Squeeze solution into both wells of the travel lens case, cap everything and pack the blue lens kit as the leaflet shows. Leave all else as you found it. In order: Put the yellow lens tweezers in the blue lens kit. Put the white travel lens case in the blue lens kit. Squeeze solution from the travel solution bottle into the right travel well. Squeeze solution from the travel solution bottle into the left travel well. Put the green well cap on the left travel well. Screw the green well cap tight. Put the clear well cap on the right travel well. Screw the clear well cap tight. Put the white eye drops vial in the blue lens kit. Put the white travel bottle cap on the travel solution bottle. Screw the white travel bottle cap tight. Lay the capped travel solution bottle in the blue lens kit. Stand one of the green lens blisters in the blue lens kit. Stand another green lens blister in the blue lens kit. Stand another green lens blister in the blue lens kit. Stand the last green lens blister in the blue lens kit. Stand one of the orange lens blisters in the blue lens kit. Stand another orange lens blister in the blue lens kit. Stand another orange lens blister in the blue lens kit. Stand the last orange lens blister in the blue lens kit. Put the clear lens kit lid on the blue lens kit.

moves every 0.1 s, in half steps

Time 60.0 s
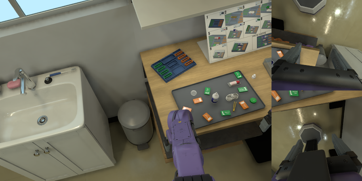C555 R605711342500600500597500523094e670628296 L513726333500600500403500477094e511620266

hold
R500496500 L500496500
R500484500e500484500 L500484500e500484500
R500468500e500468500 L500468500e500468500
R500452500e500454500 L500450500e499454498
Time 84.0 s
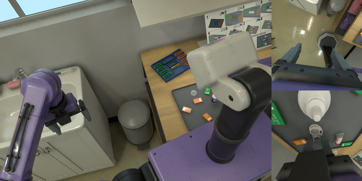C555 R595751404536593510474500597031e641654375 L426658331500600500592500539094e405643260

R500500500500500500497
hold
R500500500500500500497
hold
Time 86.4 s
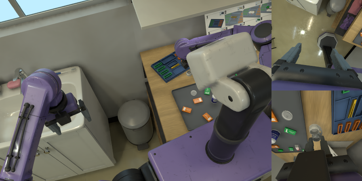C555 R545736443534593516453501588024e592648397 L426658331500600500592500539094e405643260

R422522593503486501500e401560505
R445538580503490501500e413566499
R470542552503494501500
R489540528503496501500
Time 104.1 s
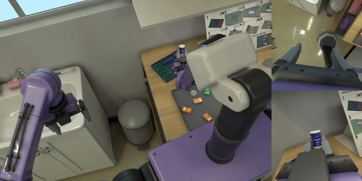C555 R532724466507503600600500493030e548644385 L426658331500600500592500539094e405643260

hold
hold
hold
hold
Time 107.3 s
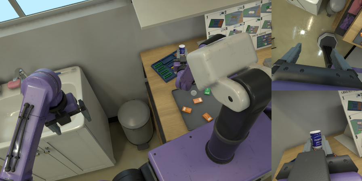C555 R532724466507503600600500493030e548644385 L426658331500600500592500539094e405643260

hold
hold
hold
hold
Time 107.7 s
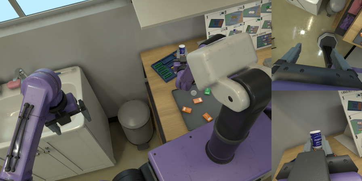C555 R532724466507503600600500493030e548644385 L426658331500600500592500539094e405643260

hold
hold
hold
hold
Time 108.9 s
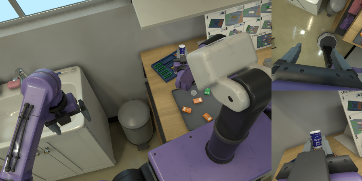C555 R532724466507503600600500493030e548644385 L426658331500600500592500539094e405643260

hold
hold
hold
hold
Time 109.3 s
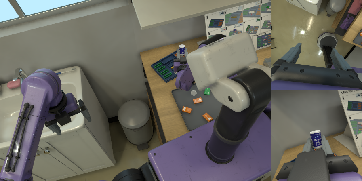C555 R532724466507503600600500493030e548644385 L426658331500600500592500539094e405643260

hold
hold
hold
hold
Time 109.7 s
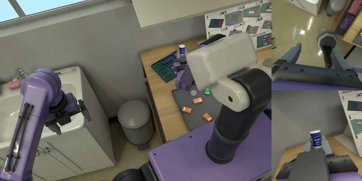C555 R532724466507503600600500493030e548644385 L426658331500600500592500539094e405643260

hold
hold
hold
hold
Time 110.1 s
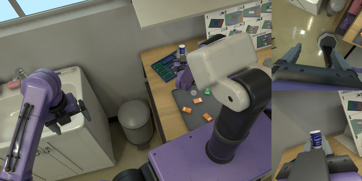C555 R532724466507503600600500493030e548644385 L426658331500600500592500539094e405643260

hold
hold
hold
hold
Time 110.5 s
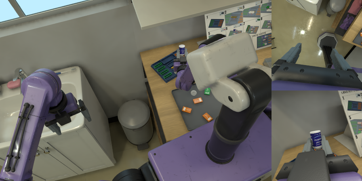C555 R532724466507503600600500493030e548644385 L426658331500600500592500539094e405643260

hold
hold
hold
hold
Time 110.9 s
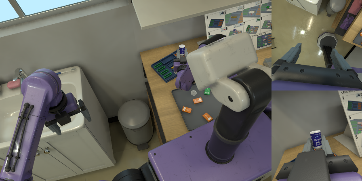C555 R532724466507503600600500493030e548644385 L426658331500600500592500539094e405643260

hold
hold
hold
hold
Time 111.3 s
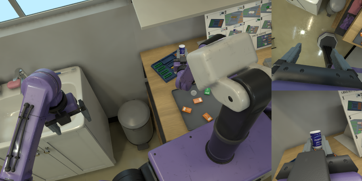C555 R532724466507503600600500493030e548644385 L426658331500600500592500539094e405643260

hold
hold
hold
hold
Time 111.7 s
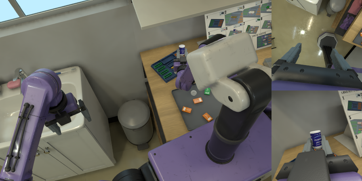C555 R532724466507503600600500493030e548644385 L426658331500600500592500539094e405643260

hold
hold
hold
hold
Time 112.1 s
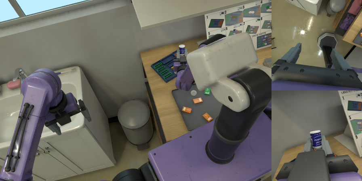C555 R532724466507503600600500493030e548644385 L426658331500600500592500539094e405643260

hold
hold
hold
hold
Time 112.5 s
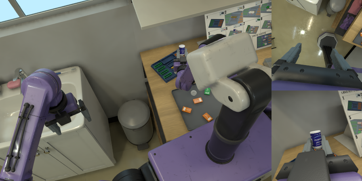C555 R532724466507503600600500493030e548644385 L426658331500600500592500539094e405643260

hold
hold
hold
hold
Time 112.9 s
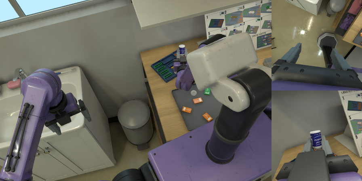C555 R532724466507503600600500493030e548644385 L426658331500600500592500539094e405643260

hold
hold
hold
hold
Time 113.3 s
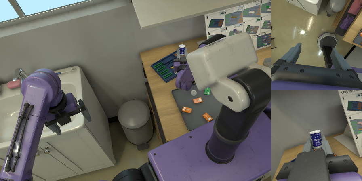C555 R532724466507503600600500493030e548644385 L426658331500600500592500539094e405643260

hold
hold
hold
hold
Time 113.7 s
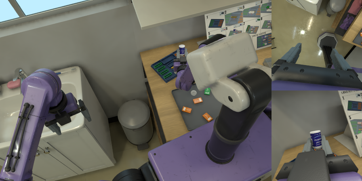C555 R532724466507503600600500493030e548644385 L426658331500600500592500539094e405643260

hold
hold
hold
hold
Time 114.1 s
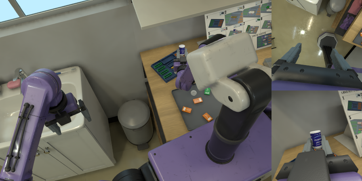C555 R532724466507503600600500493030e548644385 L426658331500600500592500539094e405643260

hold
hold
hold
hold
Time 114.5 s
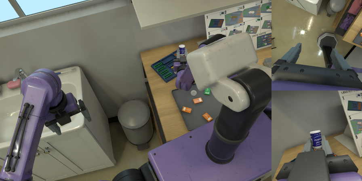C555 R532724466507503600600500493030e548644385 L426658331500600500592500539094e405643260

hold
hold
hold
hold
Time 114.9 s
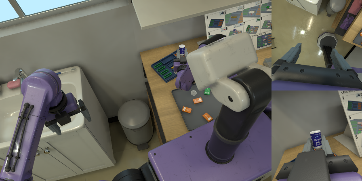C555 R532724466507503600600500493030e548644385 L426658331500600500592500539094e405643260

hold
hold
hold
hold
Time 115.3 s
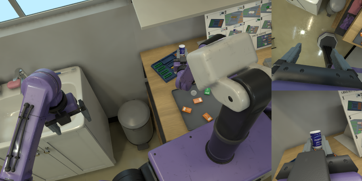C555 R532724466507503600600500493030e548644385 L426658331500600500592500539094e405643260

hold
hold
hold
hold
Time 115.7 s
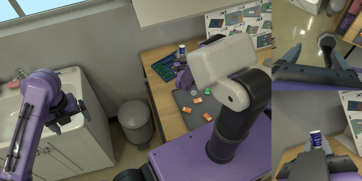C555 R532724466507503600600500493030e548644385 L426658331500600500592500539094e405643260

hold
hold
hold
hold
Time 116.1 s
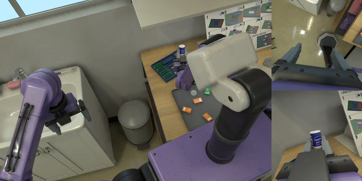C555 R532724466507503600600500493030e548644385 L426658331500600500592500539094e405643260

hold
hold
hold
hold
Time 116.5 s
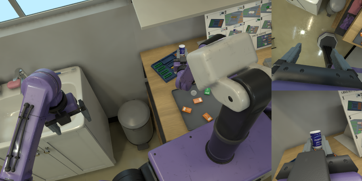C555 R532724466507503600600500493030e548644385 L426658331500600500592500539094e405643260

hold
hold
hold
hold
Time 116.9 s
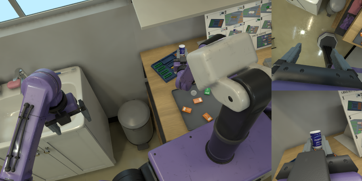C555 R532724466507503600600500493030e548644385 L426658331500600500592500539094e405643260

hold
hold
hold
hold
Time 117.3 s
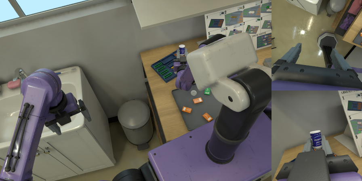C555 R532724466507503600600500493030e548644385 L426658331500600500592500539094e405643260

hold
hold
hold
hold
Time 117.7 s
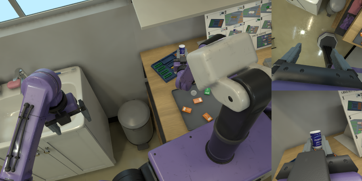C555 R532724466507503600600500493030e548644385 L426658331500600500592500539094e405643260

hold
hold
hold
hold
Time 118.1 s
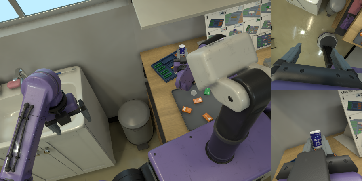C555 R532724466507503600600500493030e548644385 L426658331500600500592500539094e405643260

hold
hold
hold
hold
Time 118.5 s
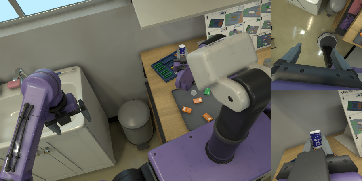C555 R532724466507503600600500493030e548644385 L426658331500600500592500539094e405643260

hold
hold
hold
hold
